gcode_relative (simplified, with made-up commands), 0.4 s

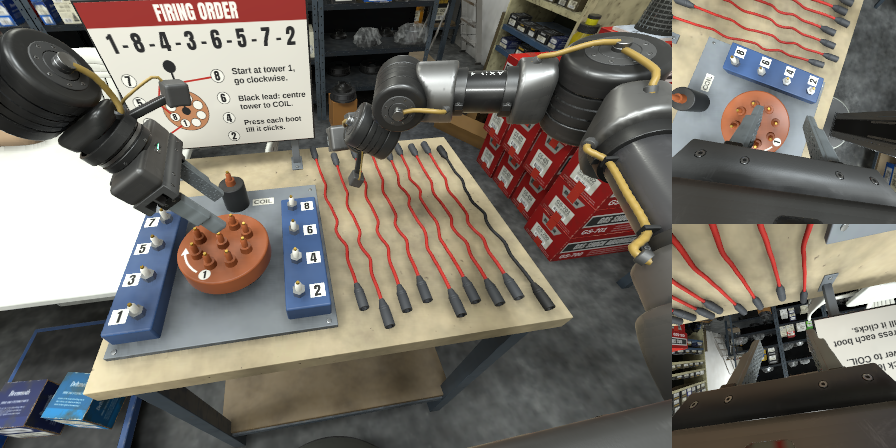R 730 -149 129, 82 4 -57, -5 100 0, 60. L 463 100 211, 5 -49 -87, -99 -11 0, 56. Base. Head -10 48. Camera 129 -15 513, 66 -12 -74, -18 -98 0

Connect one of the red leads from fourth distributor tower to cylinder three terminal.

T1 G91 G1 X48.4 Y47.4 Z-49.0 A-0.1 B-0.2 C0.8 S30.2
T2 G91 G1 X-23.1 Y-82.0 Z15.8 A4.7 B0.3 C-2.3 S55.7
